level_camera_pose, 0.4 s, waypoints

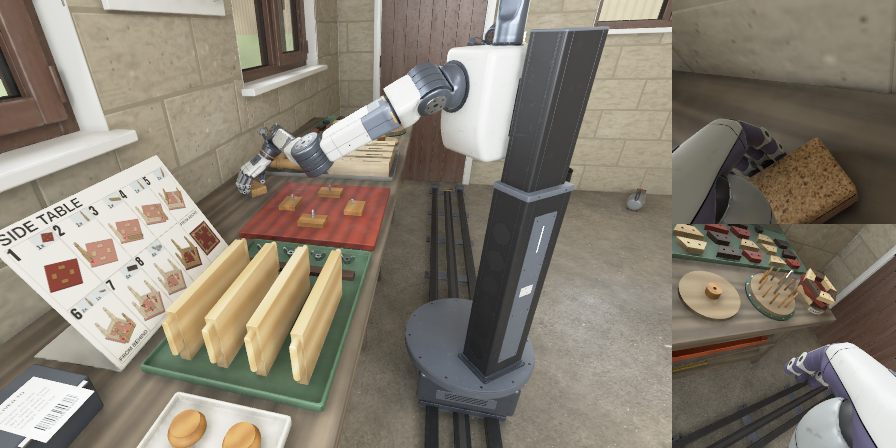R 545 222 1603, 0 100 0, -41 0 91, 96, tips 15 -12 123, 21 106 124, 4 106 125, -13 107 122, -28 104 102. L -335 505 1255, -15 97 22, 83 0 56, 56, tips 16 -12 124, 21 -84 125, 4 -82 125, -13 -81 122, -28 -80 109. Base. Camera 1284, -2 47 88, 100 3 0
R636555651500600500459500591096t500500500i500500500m500500500r500500500l500500500 L416626564485597522583500556056t500500500i500500500m500500500r500500500l500500500 B500500500

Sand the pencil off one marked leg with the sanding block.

L416617564485597522583500556041t502459489i499527496m500516497r500507499l500503500
